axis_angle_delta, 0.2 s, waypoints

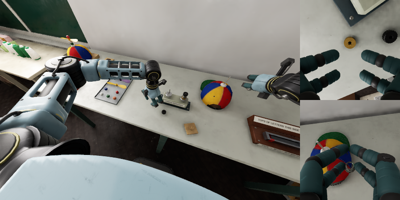R 577 -335 209, 75 -14 -64, -19 -98 0, 1, tips 19 -10 129, 19 7 128, -19 15 131, -19 -16 131. L 454 111 50, 0 -1 -100, -60 -80 1, 29, tips 19 23 109, 19 -23 109, -19 -23 109, -19 23 109. Base. Head 17 54. Camera 123 21 542, 56 17 -81, 30 -96 0

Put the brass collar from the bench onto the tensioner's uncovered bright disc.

right position: 0.0 0.0 0.0; rotation: -0.90 -0.18 -0.38 0.1; gripper: 0.1; thumb: 0.0 0.0 0.0; index: 0.0 0.0 0.0; middle: 0.0 -0.8 -0.3; ring: 0.0 0.9 -0.3
left position: -0.4 0.4 -1.8; rotation: 0.59 0.81 -0.03 0.2; gripper: 2.9; thumb: 0.0 0.0 0.0; index: 0.0 0.0 0.0; middle: 0.0 0.0 0.0; ring: 0.0 0.0 0.0
base: 0.0 0.0 0.0
head: -0.1 -0.2
